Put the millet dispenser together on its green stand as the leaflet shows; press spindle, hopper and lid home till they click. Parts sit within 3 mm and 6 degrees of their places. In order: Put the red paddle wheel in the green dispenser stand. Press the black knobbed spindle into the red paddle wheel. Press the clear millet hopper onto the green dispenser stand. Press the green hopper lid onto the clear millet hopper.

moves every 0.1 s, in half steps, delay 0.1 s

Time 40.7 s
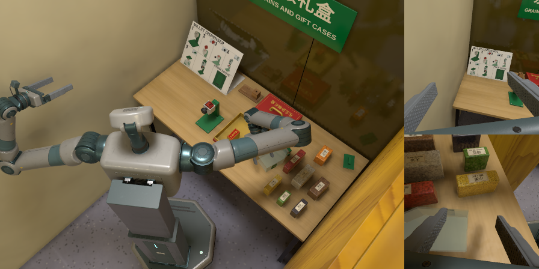C560 R569936457526579444409500458089e593834440 L333808497554537575584477451128e270861424

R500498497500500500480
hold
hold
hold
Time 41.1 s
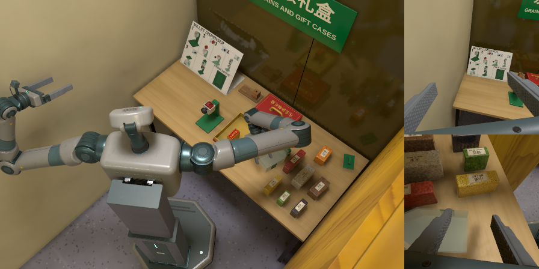C560 R569936457526579444409500458069e593834439 L333808497554537575584477451128e271861424

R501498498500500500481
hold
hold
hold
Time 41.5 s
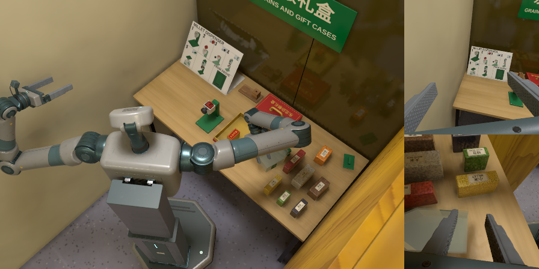C560 R569936457526579444409500458050e593834439 L333808497554537575584477451128e271861424

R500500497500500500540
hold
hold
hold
